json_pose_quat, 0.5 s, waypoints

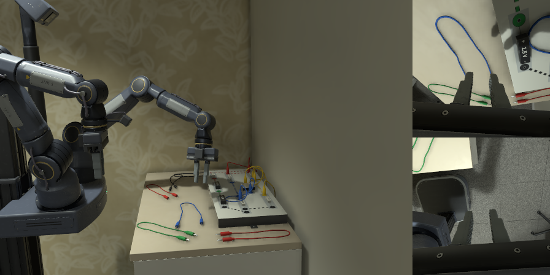R 247 -391 1066, 0 0 -100, 0 -100 0, 25. L 550 -54 920, -13 -30 -95, 91 -42 0, 25. Base. Camera 463 -1474 1371, 8 98 -20, 100 -9 -3
{"right": {"position": [0.247, -0.391, 1.066], "rotation": [0.001, 1.000, -0.001, 0.001], "gripper": 0.025}, "left": {"position": [0.550, -0.054, 0.920], "rotation": [0.091, 0.831, 0.532, -0.138], "gripper": 0.025}, "base": [0.000, 0.000, 0.000]}

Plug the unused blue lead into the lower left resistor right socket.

{"left": {"position": [0.465, -0.173, 0.865], "rotation": [0.232, 0.733, 0.566, -0.297]}}
